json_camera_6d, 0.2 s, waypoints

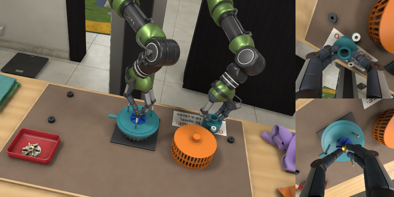R -29 31 913, -2 79 61, 86 33 -39, 8, tips 0 -13 145, 12 12 146, -12 12 146. L 235 64 996, -7 74 67, -93 19 -31, 26, tips 0 23 145, 12 -21 146, -12 -21 146. Base. Camera 740, 12 -75 -65
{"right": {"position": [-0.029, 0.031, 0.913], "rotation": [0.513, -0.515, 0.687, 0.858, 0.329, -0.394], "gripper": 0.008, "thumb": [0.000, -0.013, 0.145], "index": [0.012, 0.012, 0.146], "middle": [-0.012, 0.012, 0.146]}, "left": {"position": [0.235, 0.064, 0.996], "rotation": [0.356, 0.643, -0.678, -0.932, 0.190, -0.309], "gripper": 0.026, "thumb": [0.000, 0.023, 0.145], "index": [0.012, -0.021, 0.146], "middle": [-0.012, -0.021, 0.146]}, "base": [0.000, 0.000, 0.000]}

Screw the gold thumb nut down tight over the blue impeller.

{"right": {"position": [-0.029, 0.032, 0.912], "rotation": [-0.042, -0.656, 0.753, 0.999, -0.008, 0.048], "gripper": 0.009, "thumb": [0.000, -0.014, 0.146], "index": [0.012, 0.012, 0.146], "middle": [-0.012, 0.012, 0.146]}, "left": {"position": [0.235, 0.063, 0.995], "rotation": [0.356, 0.643, -0.678, -0.932, 0.190, -0.309], "gripper": 0.011, "thumb": [0.000, 0.014, 0.142], "index": [0.012, -0.014, 0.144], "middle": [-0.012, -0.015, 0.144]}, "base": [0.000, 0.000, 0.000]}
